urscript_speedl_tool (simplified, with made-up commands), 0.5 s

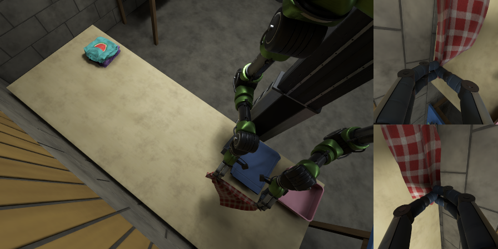R 210 846 75, -44 64 -63, -37 -77 -52, 0, tips 0 -5 144, 12 3 145, -12 4 146. L 395 846 -53, -44 64 -63, 36 77 53, 0, tips 0 8 145, 12 -2 146, -12 -3 147. Base. Camera 1113, 8 93 35, 100 -8 0

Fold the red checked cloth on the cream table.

right: speedl(in_tool([-0.001, 0.061, -0.051, 0.00, 0.00, 0.00]), a=5)
right: rq_move(255)
right: set_thumb([0.000, 0.000, 0.000])
right: set_index([0.000, 0.000, 0.000])
right: set_middle([0.000, 0.000, 0.000])
left: speedl(in_tool([0.000, -0.060, -0.050, 0.00, 0.00, 0.00]), a=5)
left: rq_move(255)
left: set_thumb([0.000, 0.000, 0.000])
left: set_index([0.000, 0.000, 0.000])
left: set_middle([0.000, 0.000, 0.000])
set_base([0.000, 0.000, 0.000])
